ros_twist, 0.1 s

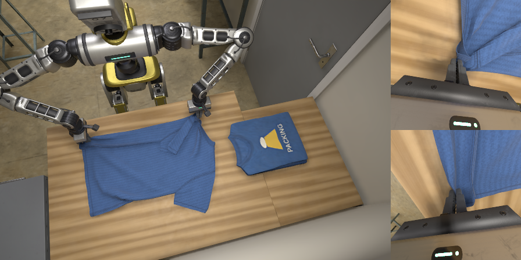R 274 -270 31, 5 0 -100, 100 1 5, 4. L 266 301 35, 12 0 -99, 2 -100 0, 3. Base. Camera 804 125 1223, -36 11 -93, 22 97 3

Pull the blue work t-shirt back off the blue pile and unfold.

right_twist: {linear: {x: 0.002, y: 0.000, z: -0.010}, angular: {x: 0.00, y: 0.00, z: 0.00}}
right_gripper: {position: 0.000}
left_twist: {linear: {x: 0.008, y: 0.021, z: -0.014}, angular: {x: -0.01, y: 0.05, z: -0.01}}
left_gripper: {position: 0.002}
cmd_vel: {linear: {x: 0.000, y: 0.000}, angular: {z: 0.00}}
